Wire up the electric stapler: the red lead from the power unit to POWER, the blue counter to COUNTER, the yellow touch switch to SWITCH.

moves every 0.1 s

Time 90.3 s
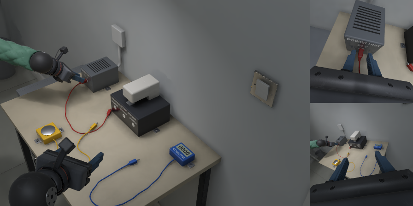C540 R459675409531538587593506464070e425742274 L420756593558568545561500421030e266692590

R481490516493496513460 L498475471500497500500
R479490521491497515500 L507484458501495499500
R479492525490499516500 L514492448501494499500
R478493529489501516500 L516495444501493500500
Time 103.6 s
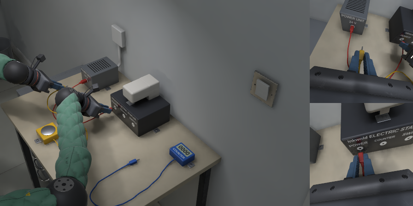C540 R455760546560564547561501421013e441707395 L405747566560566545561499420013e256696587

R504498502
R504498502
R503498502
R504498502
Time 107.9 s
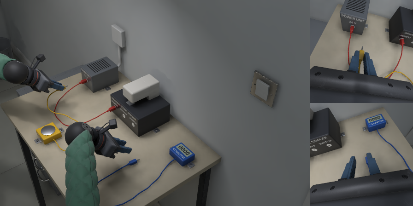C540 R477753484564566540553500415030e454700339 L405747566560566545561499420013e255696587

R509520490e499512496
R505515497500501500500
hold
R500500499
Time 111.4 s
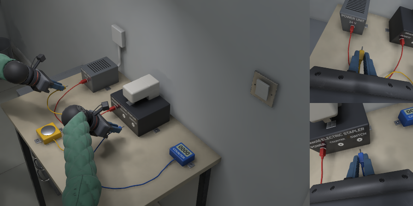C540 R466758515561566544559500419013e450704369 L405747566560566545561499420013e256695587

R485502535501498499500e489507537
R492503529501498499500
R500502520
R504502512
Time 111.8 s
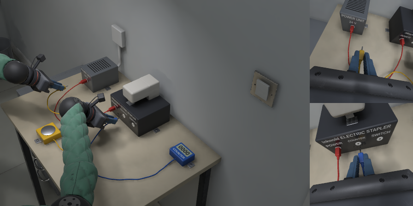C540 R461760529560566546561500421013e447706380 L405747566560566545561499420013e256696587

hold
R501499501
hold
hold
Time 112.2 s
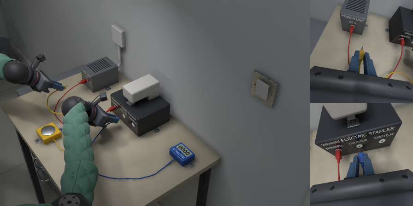C540 R463760531560565546561500421013e447706382 L405747566560566545561499420013e256696587

hold
R501499501
R502499502499500501500
R503498503
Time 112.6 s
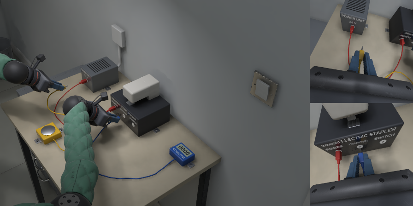C540 R463761532559566546561500421013e446706382 L405747566560566545561499420013e256696587

R504497502500500500500
R504498502
R504498502
R503498502
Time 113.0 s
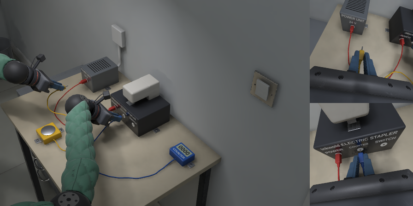C540 R465761533560566546561500421013e446706383 L405747566560566545561499420013e256696587

R503498502
R504498503
R505498503
R505498503
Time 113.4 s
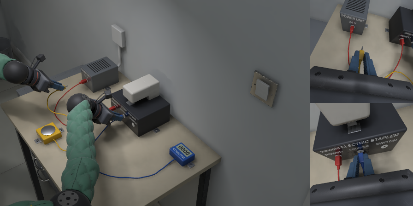C540 R467761534559567545561500421013e446706384 L405747566560566545561499420013e256696587

R505498503
R506498504
R506498505
R506498504
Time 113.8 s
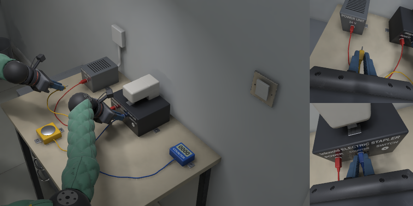C540 R468761535559567545561500420013e445706385 L405747566560566545561499420013e256696587

R506498504
R508498505
R499498499500500500500
R499498499501500499500
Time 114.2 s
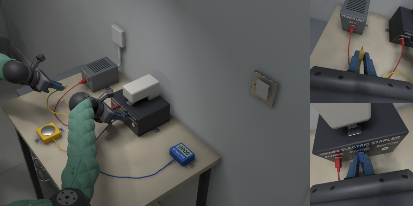C540 R468761535559567545561500420013e445706386 L405747566560566545561499420013e256696587

hold
hold
hold
hold
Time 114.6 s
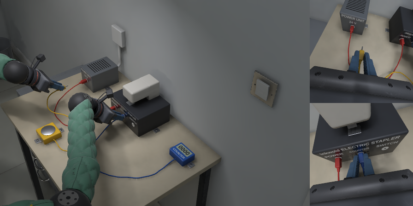C540 R468761535559567545561500420013e445707385 L405747566560566545561499420013e256696587

R498498499501499499500
hold
R497498498
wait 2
R499498499500500500500
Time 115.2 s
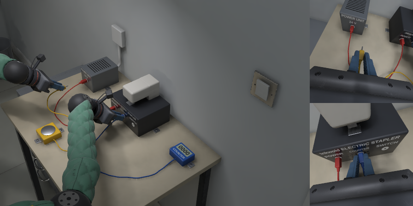C540 R468761535560566546561500421013e446707385 L405747566560566545561499420013e255696587

hold
hold
hold
R499498499500500500517
hold
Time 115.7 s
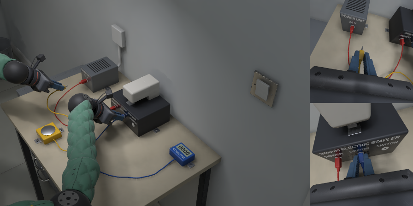C540 R468761535560566546561500421013e445707385 L405747566560566545561499420013e256696587

hold
hold
hold
R499498498
R498496497
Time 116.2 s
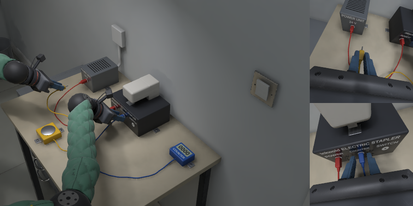C540 R467761535560566546561500421030e445707385 L405747566560566545561499420013e256696587

R495490496
R492483494 L502497496
R490475491 L508496490
R489469487500499500500 L516494484
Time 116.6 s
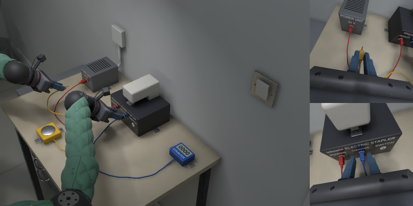C540 R465755533560566546561500421030e447704383 L407747565560566545561499420013e258695588

R489464481500498500500e506482488 L523492478
R491462474500497500530e509479477 L530491472
R500467464500496500500e511483467 L535491467e563481510
R509475458500496501500e511488458 L538493465
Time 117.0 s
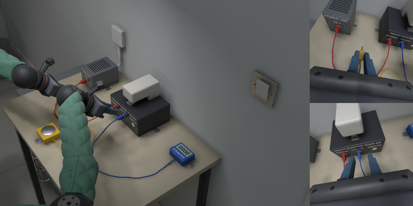C540 R462742523558566548564500423044e450696372 L418745555560566545561499420013e277690592

R517479454500496501500 L541493463
R519484453500496500500 L541498463
R520486454500495500500 L542499465
R519486454500496500500e505493453 L542502465
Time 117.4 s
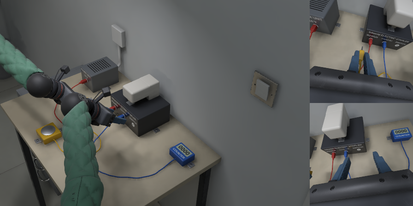C540 R468735507555566551568500427060e454692351 L433744542560566545561499420013e306682592

R519487455500496500500e503492454 L541506466e570488488
R518487457500496500500e502495457 L541510467e569489485
R516488462500497500500e499496463 L541512469e565493483
R513492468500497500500 L539518470e561502481
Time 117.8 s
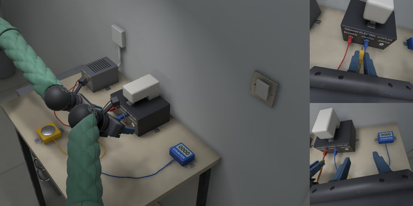C540 R477730488552566555572500431060e454688332 L453748527560566545561500421013e332677586

R510492476 L538517473e556504480
R507493483 L535516477e550505480
R502495491500499500500 L530515485e541507482
L522514494e528508487
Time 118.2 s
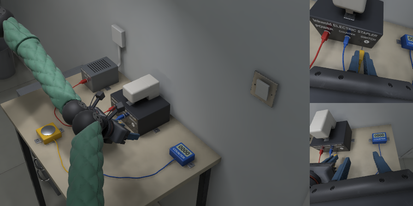C540 R480728480551566556574500433060e454687324 L468756518559566545561500421013e351679579

L516510501
L509506503
L504502502
hold
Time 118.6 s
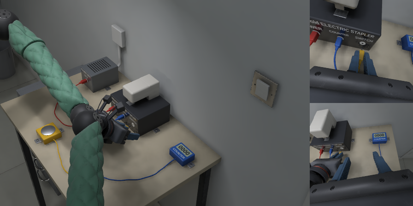C540 R480728480550566556574500433060e454687323 L473760518560566545561499420013e355680577

hold
hold
L500498500
L501498502
L502498503501500501500
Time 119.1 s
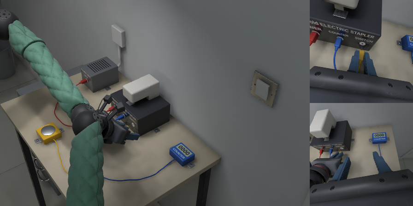C540 R480728480550566556574500433060e454687323 L473760519560566545561499420013e355680577

L503498503
L504498502
L503498502
L503498502
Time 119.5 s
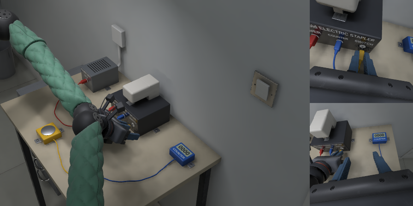C540 R480728480550566556574500433060e454687323 L475760520559567545561501420013e355680577

L503498502
L504498503
L505498504
L505498504
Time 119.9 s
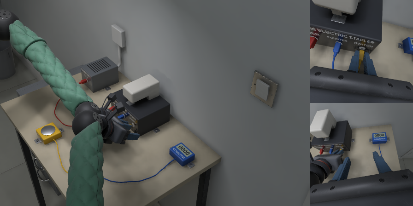C540 R480728480550566556574500433060e454687323 L476760521559567545560500420013e355680577

L505498503
L505498504
L506498505
L507498506
